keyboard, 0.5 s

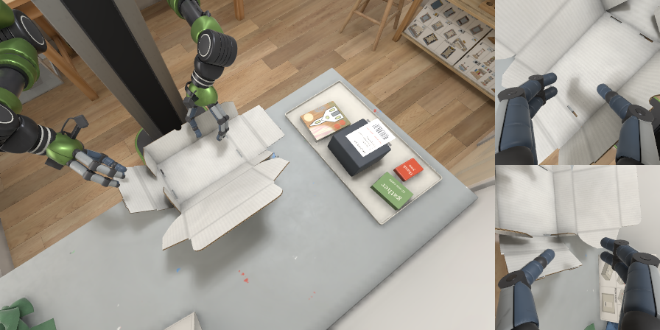R -340 532 206, 75 60 -27, 38 -73 -57, 69, tips 0 -44 146, 12 42 147, -12 42 146. L -152 637 366, 6 78 -62, -93 26 24, 60, tips 0 39 146, 12 -38 147, -12 -38 147. Base. Camera 1497, -6 92 38, 100 6 0

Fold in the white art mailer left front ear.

R> d49 f31 w37 i20 e34 j1 z9 thumb 0 -4 0 index 0 4 0 middle 0 4 0 L> d10 r21 w31 k13 e26 l9 x17 thumb 0 -8 0 index 0 7 0 middle 0 7 0
